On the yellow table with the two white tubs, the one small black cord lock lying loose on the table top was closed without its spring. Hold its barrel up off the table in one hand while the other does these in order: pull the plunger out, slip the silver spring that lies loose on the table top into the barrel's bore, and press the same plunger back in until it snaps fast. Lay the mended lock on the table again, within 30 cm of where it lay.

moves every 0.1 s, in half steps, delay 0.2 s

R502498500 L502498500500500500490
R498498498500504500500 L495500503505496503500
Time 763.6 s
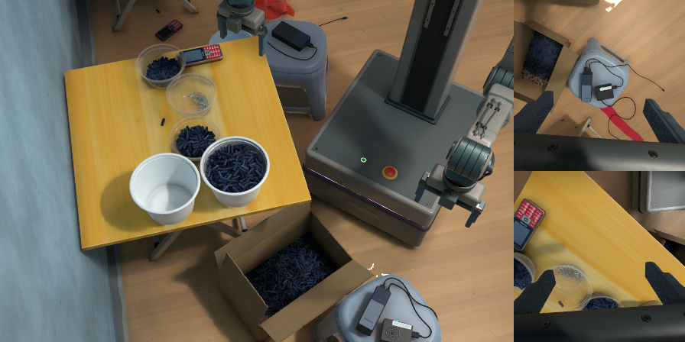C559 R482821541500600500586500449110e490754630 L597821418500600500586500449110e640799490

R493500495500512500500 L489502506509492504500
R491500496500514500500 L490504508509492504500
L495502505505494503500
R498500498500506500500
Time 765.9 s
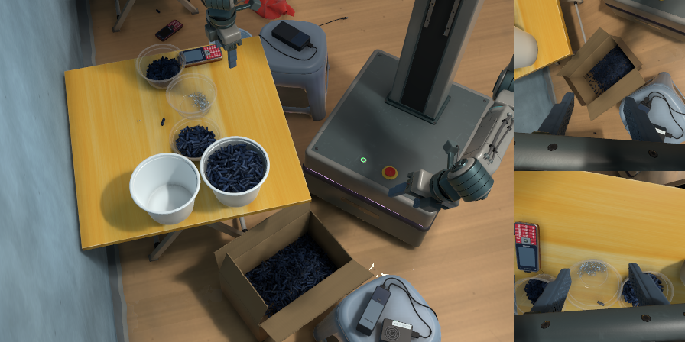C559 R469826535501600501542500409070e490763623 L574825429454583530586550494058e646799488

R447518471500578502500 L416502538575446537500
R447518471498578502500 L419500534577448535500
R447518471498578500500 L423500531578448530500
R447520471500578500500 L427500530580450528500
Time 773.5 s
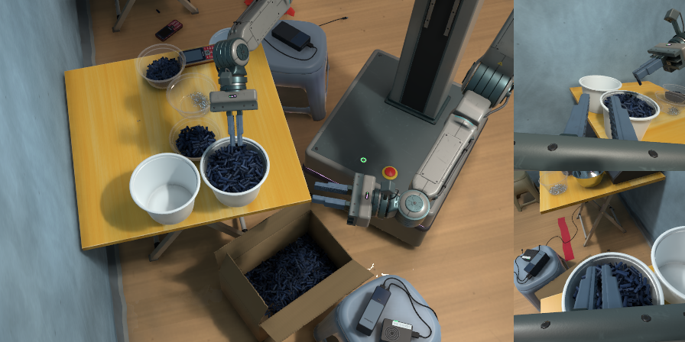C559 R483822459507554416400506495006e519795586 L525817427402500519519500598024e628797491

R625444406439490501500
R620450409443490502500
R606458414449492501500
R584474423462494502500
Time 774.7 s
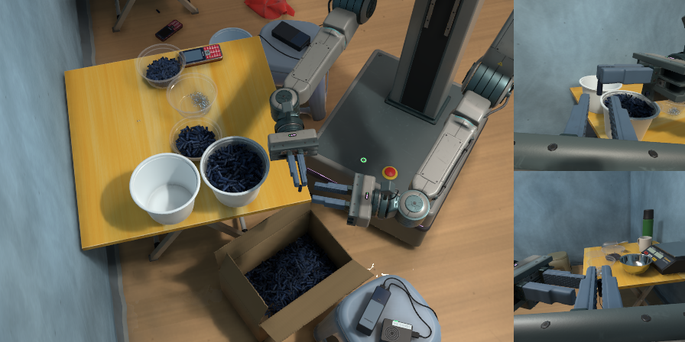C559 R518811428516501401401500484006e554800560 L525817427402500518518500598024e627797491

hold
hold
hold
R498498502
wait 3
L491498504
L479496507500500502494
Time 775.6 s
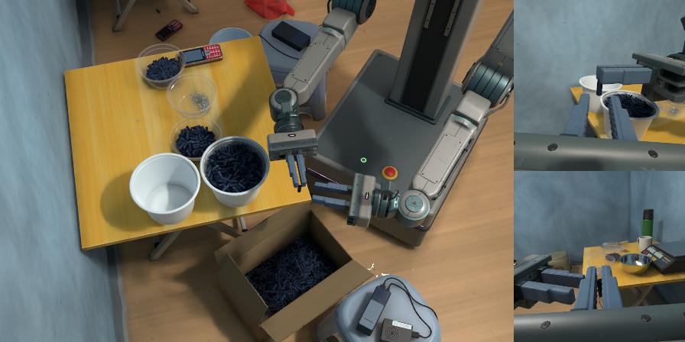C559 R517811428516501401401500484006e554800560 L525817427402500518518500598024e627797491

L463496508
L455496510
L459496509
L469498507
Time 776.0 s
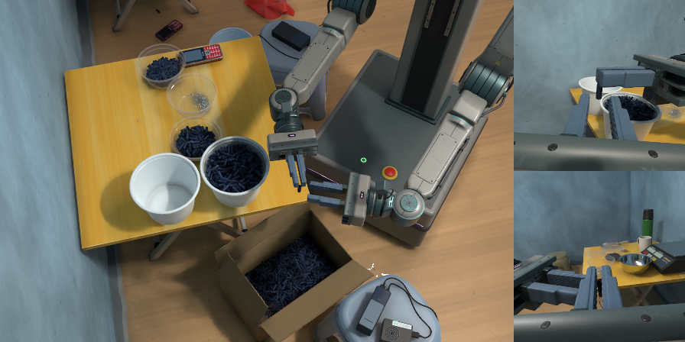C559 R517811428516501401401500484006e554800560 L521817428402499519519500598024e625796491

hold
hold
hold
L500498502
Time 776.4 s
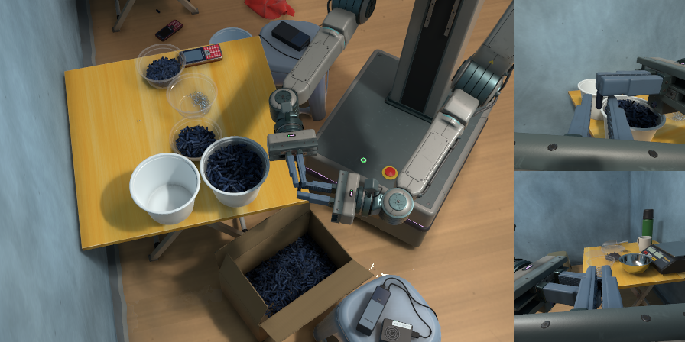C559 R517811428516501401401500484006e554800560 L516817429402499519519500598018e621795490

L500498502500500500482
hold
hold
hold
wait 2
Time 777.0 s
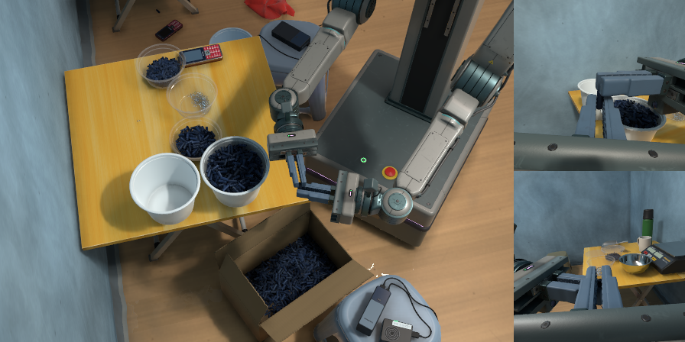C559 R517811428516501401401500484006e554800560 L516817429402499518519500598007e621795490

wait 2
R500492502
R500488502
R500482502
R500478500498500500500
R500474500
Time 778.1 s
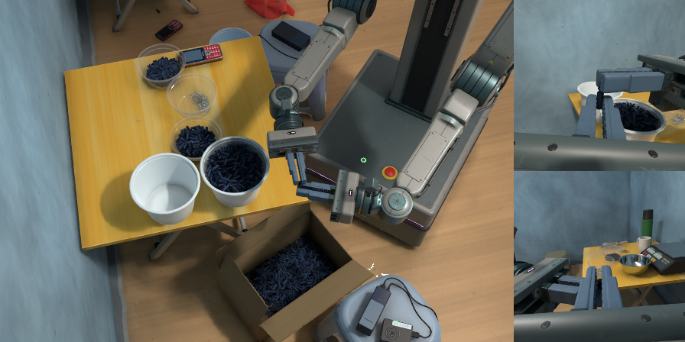C559 R517808428516502401401499484006e554800560 L515816429402498519519500598007e620795490

R501484504
R500490502 L500496502
hold
hold
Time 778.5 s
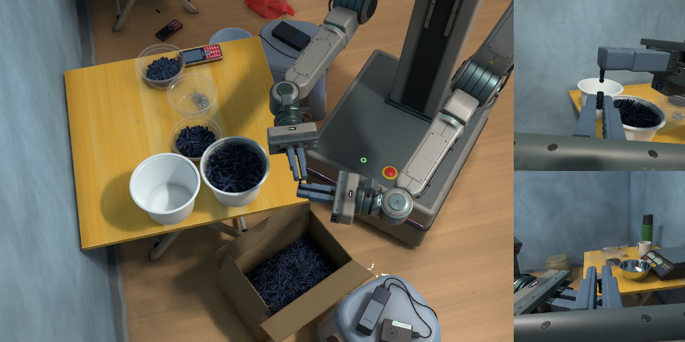C559 R517804428516500401401499484006e555800560 L516817429402500519519500598007e621795490

hold
R500494510
R495494524502498502500
R481496543506494507500
R464502561509486514500
R440514574516476527500
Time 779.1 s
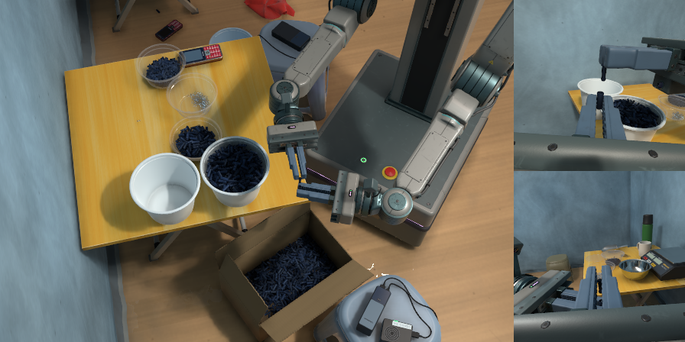C559 R517803429516500401401499484006e555800561 L516817429402500519519500598007e621795490

R421524580522466538500
R403532584528460545500
R396538586533456550500
R390540589534454552500
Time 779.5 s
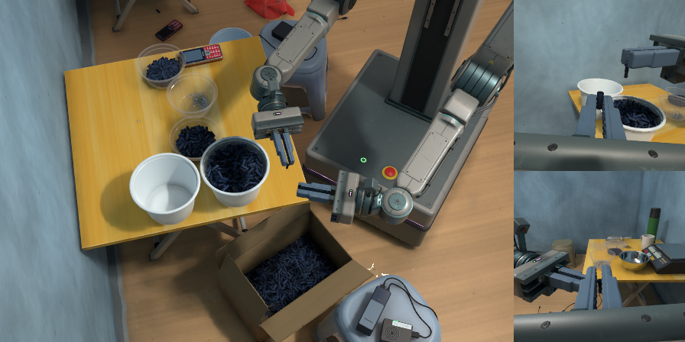C559 R509805439526510404404489473006e541800570 L516817429402500519519500598007e621795490

R388542589534454552500
R386540590534454552500
R386542590534454552500
R385542592534454554500
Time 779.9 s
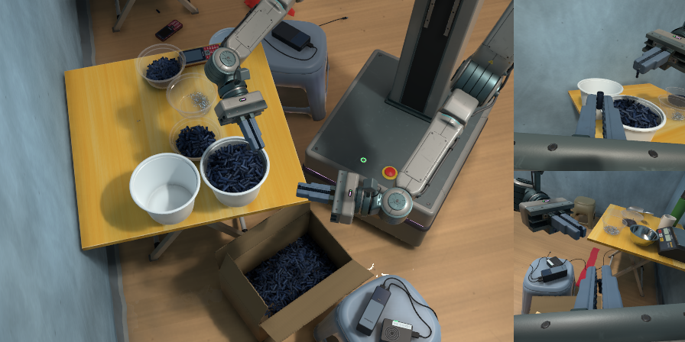C559 R492812453542536417420471447006e514795577 L515817429402500519519500598007e621795490

R383544593534454552500
R381546593534454552500
R381548593534454552500
R379548593534454554500
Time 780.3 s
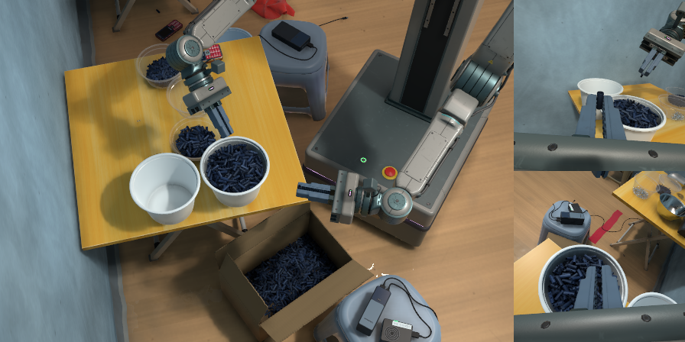C559 R473819468546563438447463423006e497787578 L515817429402500519519500598007e621795490

R379550593534454554500
R378556592534454554500
R380564589534454552500
R387580584531458549500
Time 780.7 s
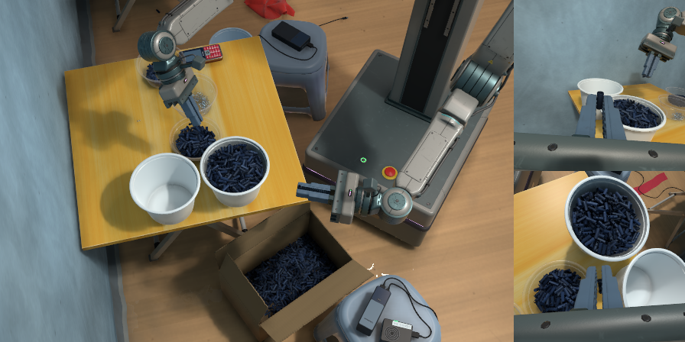C559 R456827481539582459475467409006e488781575 L515817429402500519519500598007e621795490

R396596576528462545500
R410616566525468540500
R424628555522472534500
R440632544518476529500
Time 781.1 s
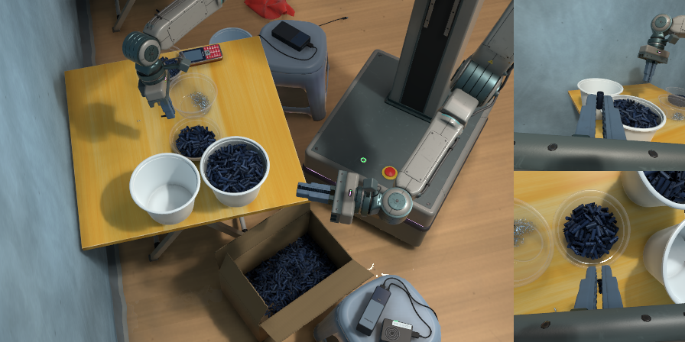C559 R434840497519597485509483402006e485780571 L515817429402500519519500598007e621795490

R452624535513480524500
R470606523510486516500
R484580514
R497552503
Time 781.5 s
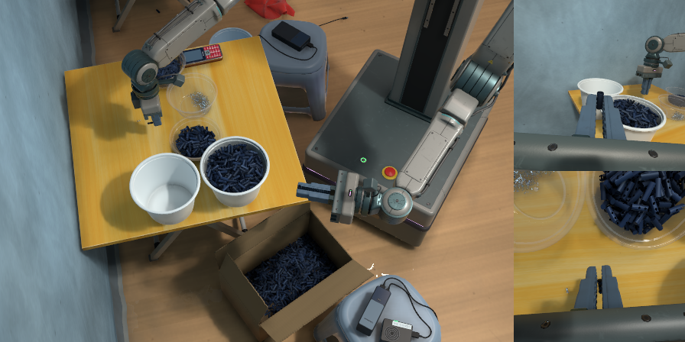C559 R422861505504600498525497403006e486781563 L515817429402500519519500598007e621795490

R500530502
hold
R504504499500500502516
hold
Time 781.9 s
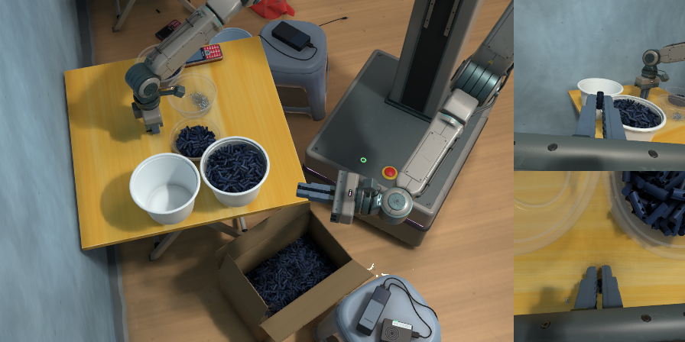C559 R420871507500600500528500404006e486781557 L515817429402500519519500598007e621795490

hold
hold
hold
hold
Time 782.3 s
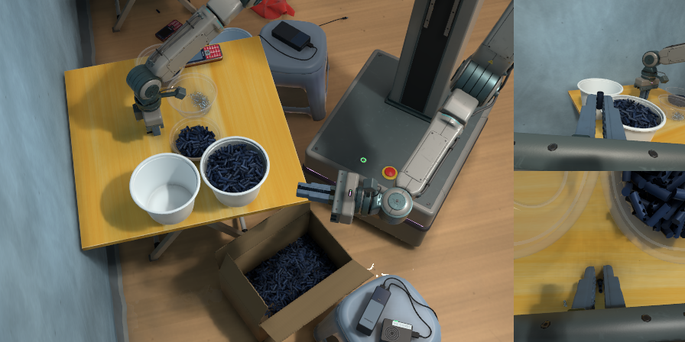C559 R420872506500600501528501404020e487781556 L516817429402500519519500598007e621795490

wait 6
R502466500
R500442502
R488442513498500500500
R476464523
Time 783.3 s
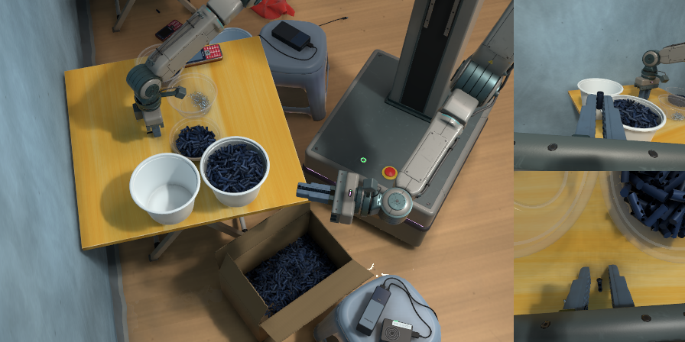C559 R420870506500600501528501404022e487781557 L515817429402500519519500598007e621795490

R457486540
R445500549500498498500
R447510546
R461518537
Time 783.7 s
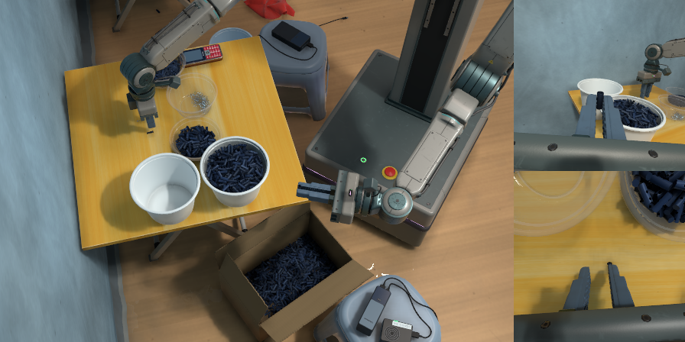C559 R416865510500600500528500404022e485780562 L516817429402500519519500598007e621795490

R478520521
R490516510
R497508505
hold
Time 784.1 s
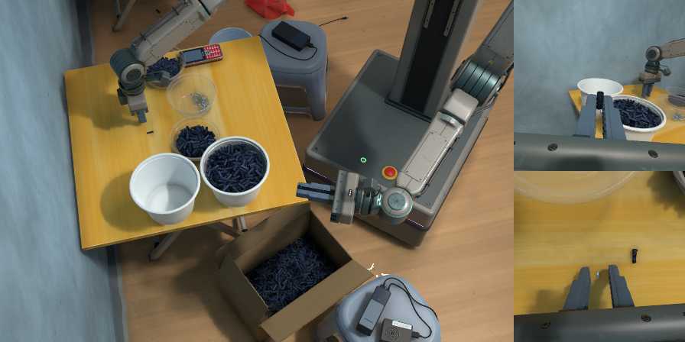C559 R409868516501600500529500404022e480776559 L515817429402500519519500598007e621795490

hold
R502496500
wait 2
R502498500
R502502500498502502500
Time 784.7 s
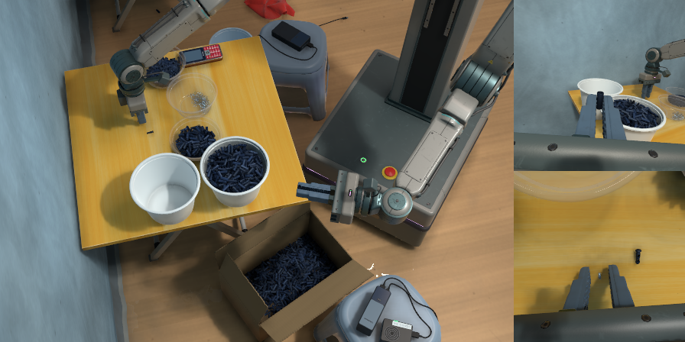C559 R409870516501600500529500404022e479775558 L515817429402500519519500598007e621795490

R502506502
R502510502
R502510502
R502508500
hold
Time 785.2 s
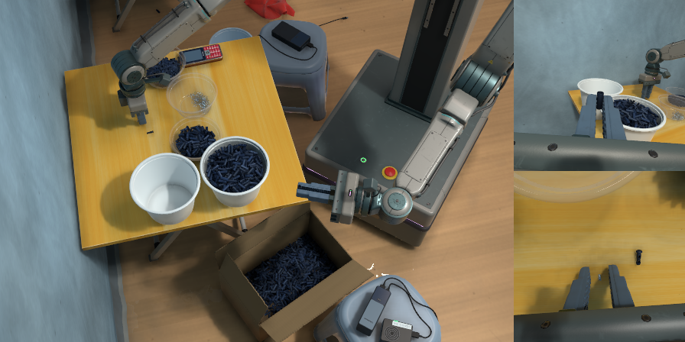C559 R409871516500600499528499404022e480775558 L516817429402500519519500598007e621795490

hold
R502498502
hold
R502496502500500500478
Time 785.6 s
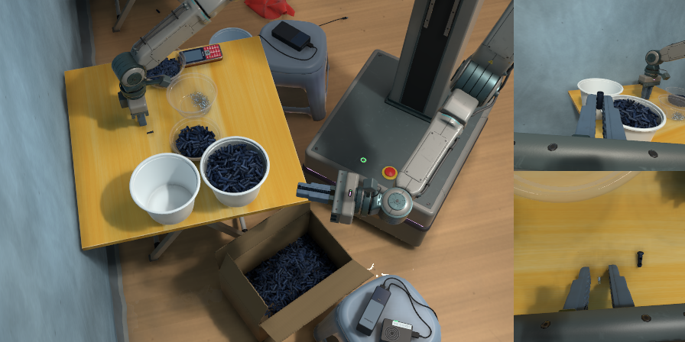C559 R409872516500600499528499404022e479775556 L515817429402500519519500598007e621795490

hold
hold
hold
hold
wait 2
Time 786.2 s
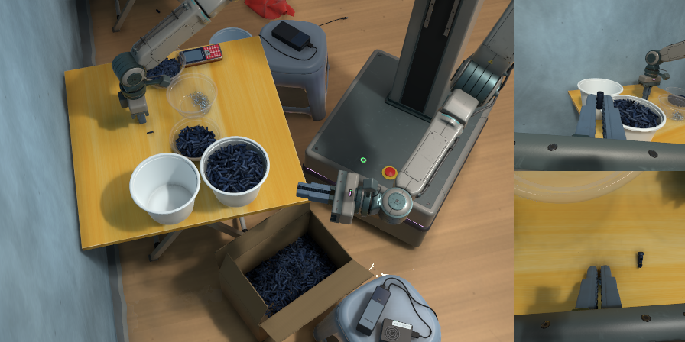C559 R409872516500600499528499404003e479775556 L515817429402500519519500598007e621795490

hold
R502486500
R504472499500502500500
R514446491497504497500
R531422481494510489500
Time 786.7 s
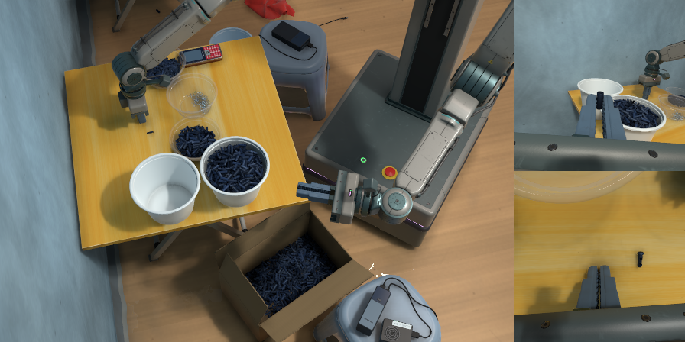C559 R409872516500600499528499404003e479775556 L515817429402500519519500598007e621795490

R556400464488516480500
R579390448484524471500
R602392431478530464500
R618398420474536456500
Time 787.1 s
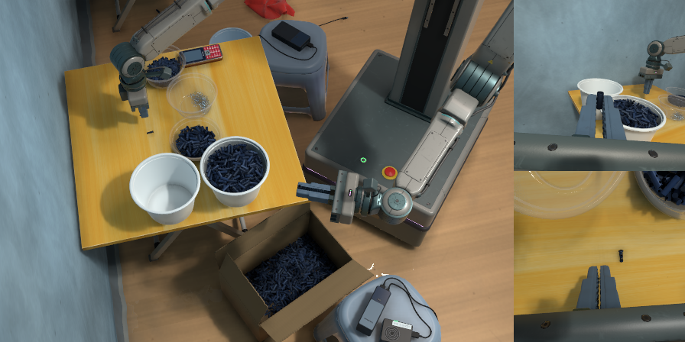C559 R414860512506600495522494403003e481777565 L515817429402500519519500598007e621795490

R630410409471540451500
R637420403468544447500
R640428398466544446500
R642432398466546446500
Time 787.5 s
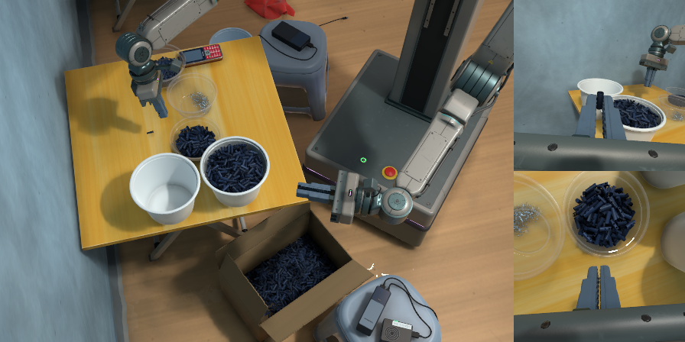C559 R430846501522596481503480402003e483778573 L516817429402500519519500598007e621795490

R641434396466546446500
R641434396466548446500
R639434395465548444500
R637436395465548444500
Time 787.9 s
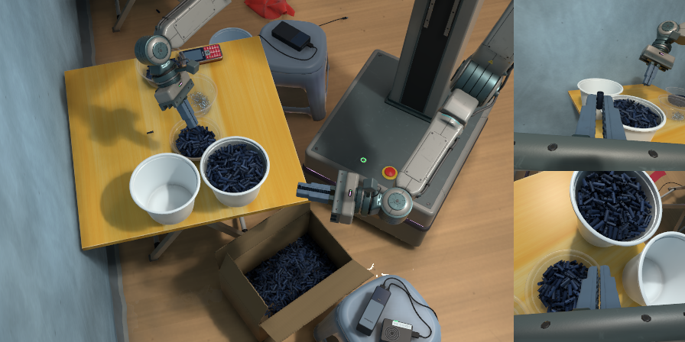C559 R454834483541578454467466412003e488782577 L515817429402500519519500598007e621795490

R635436395464546444500
R633436396464548446500
R632436398464548446500
R630436399466548446500
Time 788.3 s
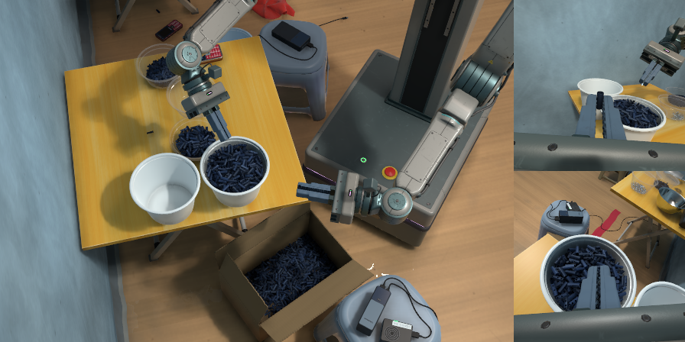C559 R476825466546554430436466431003e500788580 L515817429402500519519500598007e621795490

R628436401466546446500
R624436402466546446500
R619442405469544449500
R609450409471542453500
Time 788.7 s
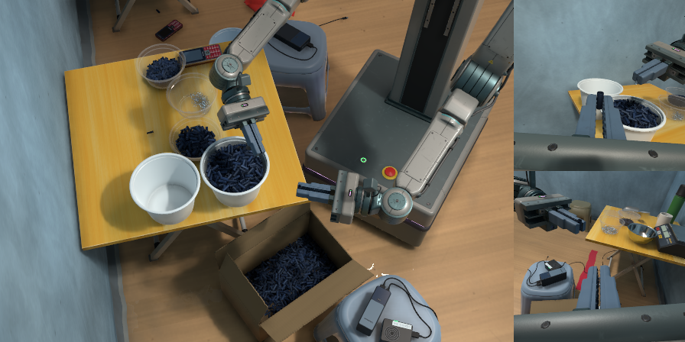C559 R497815450537526411412478457003e520796577 L516817429402500519519500598007e621795490

R587466418476532464500
R564484427484522475500
R537498445491512486500
R520504461
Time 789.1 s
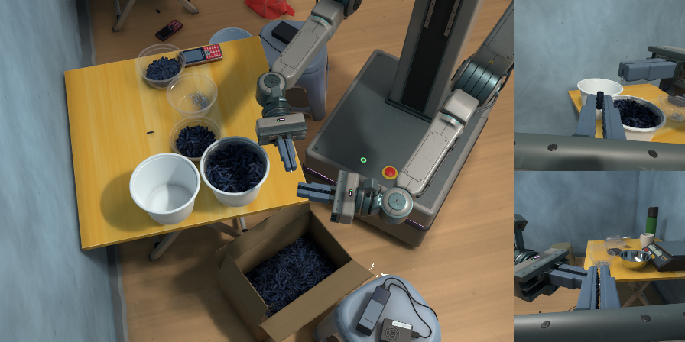C559 R514808435520504402402496480003e547800568 L516817429402500519519500598007e620795490

R510504479
hold
hold
hold
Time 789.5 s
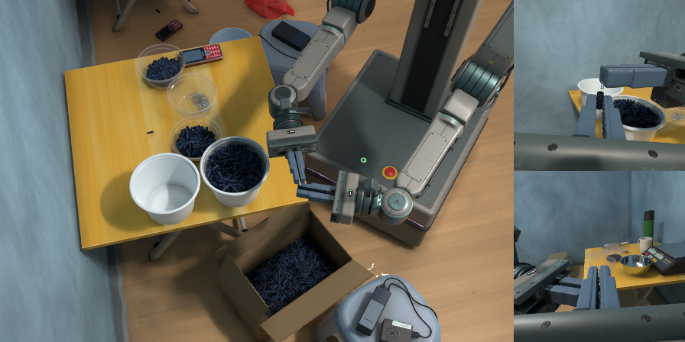C559 R517809429516500401401500484003e554800561 L516817429402500519519500598007e621795490

hold
R500498500
R500500500
R500502500
R500506502
R500506502
R500508502
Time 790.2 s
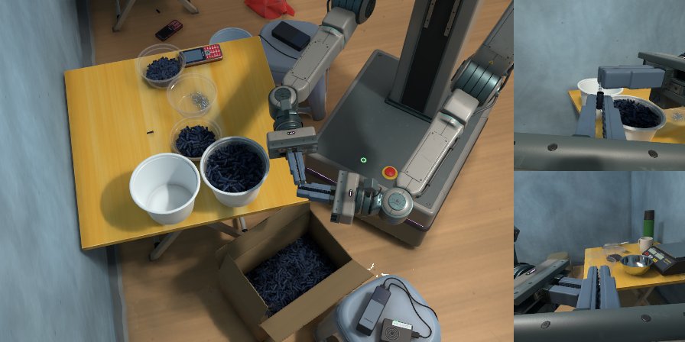C559 R517809428517500401401500483003e554800560 L516817429402500519519500598007e621795490

hold
hold
hold
hold
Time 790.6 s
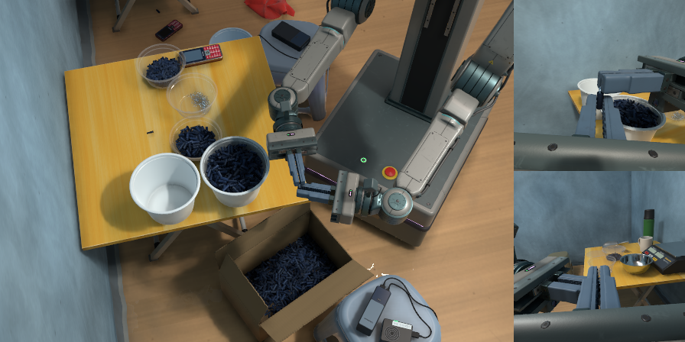C559 R517810428517501401401500483003e553800560 L516817429402500519519500598007e621795490

R500498500500500500511
hold
hold
hold
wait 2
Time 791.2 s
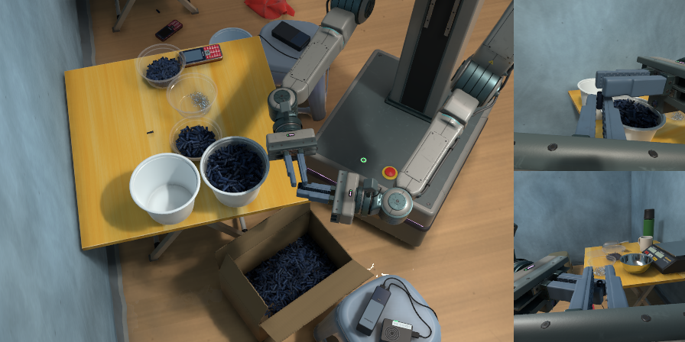C559 R517811428517501401401500483014e553800560 L516817429402500519519500598007e621795490

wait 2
R501494512500500500515
R497490523500500502500
R483492543504494507500
R464496559509486514500
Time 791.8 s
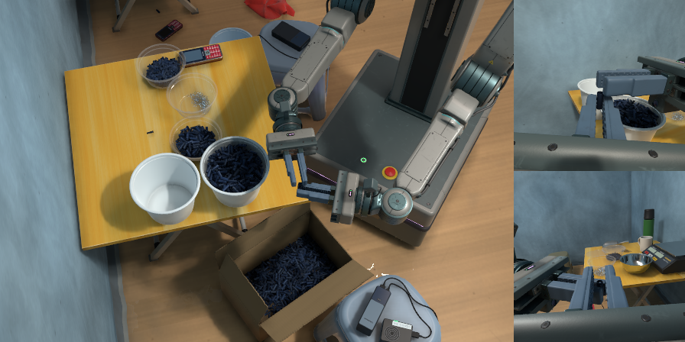C559 R517810429517501401401500483014e553800560 L516817429402500519519500598007e621795490

R438508573516476527500
R417520581524466538500
R402530585529460547500
R392536589533456550500
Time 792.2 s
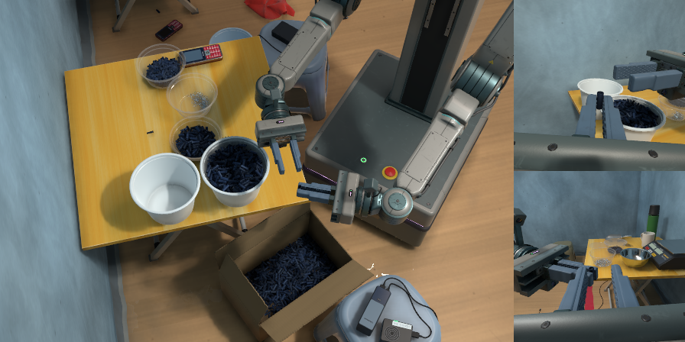C559 R511811438524508403403492475029e546800568 L516817429402500519519500598007e621795490

R388540589534454552500
R387540592534454554500
R385540592534452554500
R383542593534452554500
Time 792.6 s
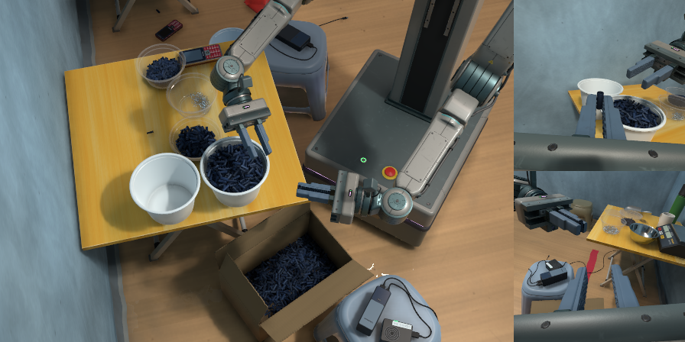C559 R493817452541534415418474450029e521797576 L516817429402500519519500598007e621795490

R381540593534452552500
R379542593534454552500
R377542594534454554500
R377544594534454554500
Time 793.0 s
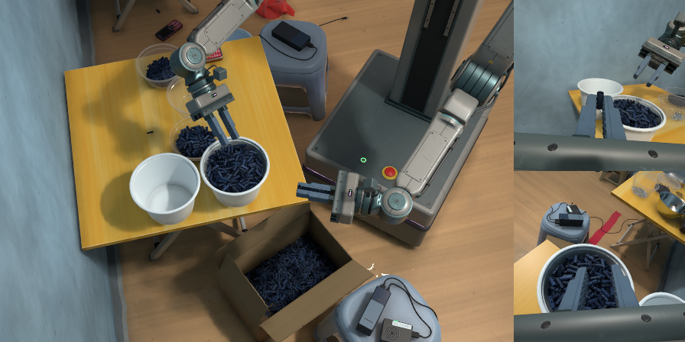C559 R474824467547561436444464425029e501789577 L515817429402500519519500598007e621795490

R375546594536454554500
R375548594536454554500
R375554592534454554500
R376562590534454552500
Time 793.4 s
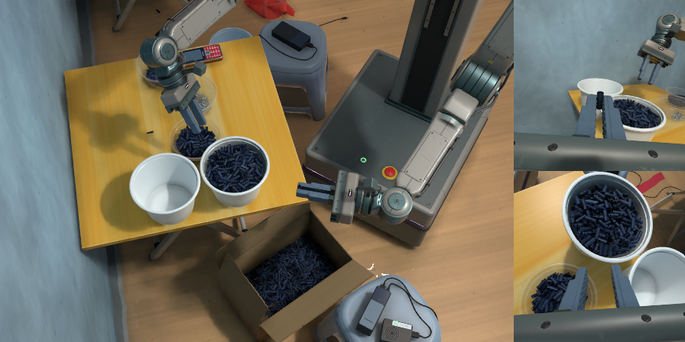C559 R454832482538584461476468408029e490783575 L515817429402500519519500598007e621795490

R383576584531456549500
R394594576530460545500
R408610567525466540500
R424618555522472534500
